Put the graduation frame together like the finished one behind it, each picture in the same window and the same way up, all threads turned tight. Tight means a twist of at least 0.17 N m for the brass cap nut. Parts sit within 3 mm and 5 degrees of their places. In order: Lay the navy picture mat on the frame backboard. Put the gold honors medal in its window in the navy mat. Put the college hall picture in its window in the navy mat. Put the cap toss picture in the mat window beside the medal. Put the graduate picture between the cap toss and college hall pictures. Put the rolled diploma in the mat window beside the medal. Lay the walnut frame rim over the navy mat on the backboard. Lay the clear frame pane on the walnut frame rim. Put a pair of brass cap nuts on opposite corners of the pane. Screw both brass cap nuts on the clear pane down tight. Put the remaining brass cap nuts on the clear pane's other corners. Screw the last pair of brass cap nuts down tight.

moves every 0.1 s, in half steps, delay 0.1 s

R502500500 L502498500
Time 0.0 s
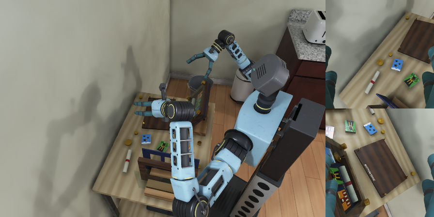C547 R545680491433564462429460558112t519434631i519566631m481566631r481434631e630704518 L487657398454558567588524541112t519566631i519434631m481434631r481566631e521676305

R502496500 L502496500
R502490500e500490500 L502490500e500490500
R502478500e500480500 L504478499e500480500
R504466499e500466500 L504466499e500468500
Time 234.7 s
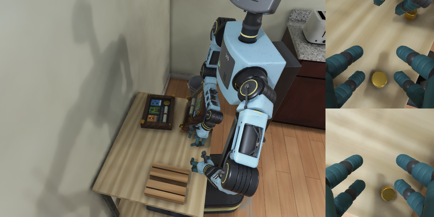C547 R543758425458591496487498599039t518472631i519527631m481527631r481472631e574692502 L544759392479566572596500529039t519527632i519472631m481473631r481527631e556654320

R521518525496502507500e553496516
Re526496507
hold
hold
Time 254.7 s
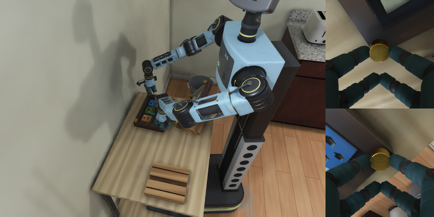C547 R474757528505600501473500596019t518483631i519518631m481507627r481495627e542672533 L497757450502600496585500553019t519517630i519482631m481494626r481506626e522662392

R502498477500646500500t500506498i500489497m500502501r500498501 L478498494500654500500
R499498477500646500500t500505498i500491497m500503501r500496501e501516482 L477498498500654500500
R495498479500644500500t500504499i500494498r500497501 L479498502500654500500t500491497i500514495m500504498r500496498
R491498481500644500500t500502500i500498499m500499500r500501500 L481498509500654500500t500497499i500505498m500501499r500499499
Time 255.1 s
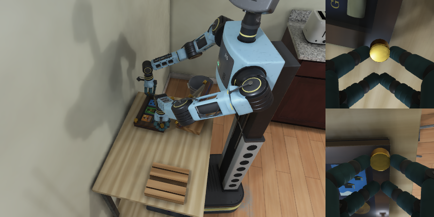C547 R474757525504600497548500588020t518482631i519519631m481510628r481491628e544675530 L493757449499600495597500474019t519517630i519482631m481494626r481506626e521660393

R489498485500630500500t500499500i500501500m500499500r500501500 L485496511500640500500t500501500i500499500m500499500r500501500
R498496493500554500500t500497500i500503500m500502500r500499500 L495498506500560500500t500503500i500497500m500497500r500503500
R507498501500462500500t500495500i500505500m500505500r500496500 L507498495499468501500t500504500i500495500m500495501r500505501
R513498512500388500500t500492500i500508500m500512502r500486502 L517498491499392501500t500508500i500493500m500487503r500513503
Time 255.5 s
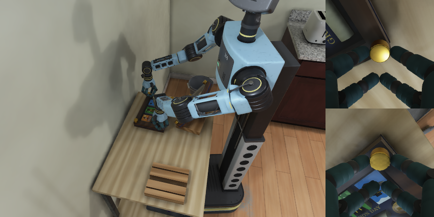C547 R473757523503600496579500561027t518479631i519522631m481511628r481491628e544676528 L491757451497600496575500434026t519521631i519479631m481491627r481509627e521659395

R515498516500352500500t500495500i500504500m500513503r500486503 L524498489500354500500t500506500i500495500m500486503r500514503
R511496521500340500500m500511502r500488502e490476526 L527498492501340501500t500503500m500488503r500512503
R507494522501336501500m500507501r500493501e488474527 L527498495501336501500r500508502
R502496524501334501500m500504501r500496501 L526496502500334500500m500496501e509520490
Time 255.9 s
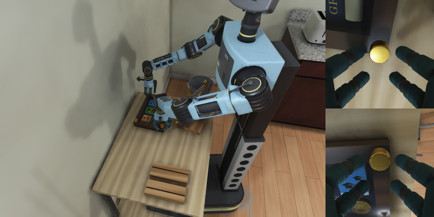C547 R474757526505600499521500598036t518474631i519526631m481523630r481478630e543674531 L494757450500600495600500497036t519526631i519474631m481478630r481522630e521660394

R498496523500332500500 L524496509500334500500m500497501r500503501
R491498522500332500500r500498500 L523498513500334500500
R487496518501332499500r500499500 L518498516500334500500
R482498514500334500500 L512498519500334500500
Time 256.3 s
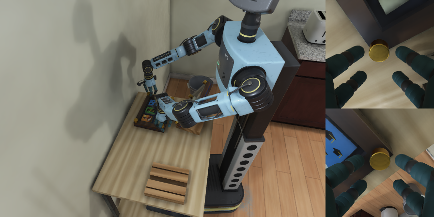C547 R473757530503600504429500570036t518474631i519526631m481526631r481474631e541670535 L498757452504600497557500582036t519526631i519474631m481474631r481525631e523664392

R481496509500334500500 L508498521500334500500
R480498504500334500500 L504498522500334500500
R479496500501332501500 L498498523500334500500
R478498491501332501500 L492500520500334500500
